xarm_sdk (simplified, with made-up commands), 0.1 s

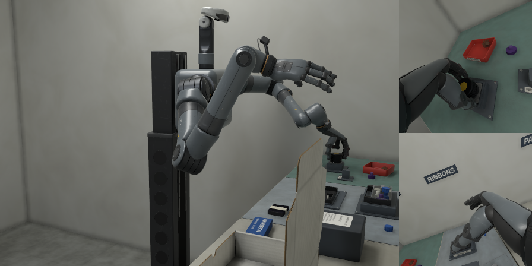R 489 -316 1186, 56 65 -51, 80 -58 14, 96, tips 17 -13 122, 29 106 123, 6 107 125, -18 107 121. L 572 257 842, 0 0 -100, -81 -58 0, 58, tips 17 -10 124, 27 -84 125, 6 -84 125, -13 -40 67. Base. Camera 542 -1565 1232, -31 94 -17, 95 32 0
right.set_servo_cartesian([488.8, -316.0, 1186.3, 164.3, -58.3, 67.5])
right.set_gripper_position(850)
right.move_thumb(16.8, -12.7, 121.9)
right.move_index(29.1, 106.0, 123.5)
right.move_middle(5.6, 107.0, 124.6)
right.move_ring(-18.0, 106.8, 121.1)
left.set_servo_cartesian([571.8, 257.3, 841.7, 179.8, -0.2, -54.6])
left.set_gripper_position(509)
left.move_thumb(16.9, -9.8, 123.7)
left.move_index(26.9, -83.8, 125.0)
left.move_middle(5.6, -83.8, 124.6)
left.move_ring(-13.1, -40.4, 66.7)
base.move(0.0, 0.0, 0.0)

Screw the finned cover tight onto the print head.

right.set_servo_cartesian([489.0, -316.0, 1186.3, 164.3, -58.3, 67.6])
left.set_servo_cartesian([571.9, 257.4, 841.5, 180.1, 0.2, -29.1])
left.move_thumb(17.0, -9.5, 123.8)
left.move_index(27.2, -84.0, 125.0)
left.move_middle(5.6, -83.6, 124.6)
left.move_ring(-13.2, -40.5, 66.7)
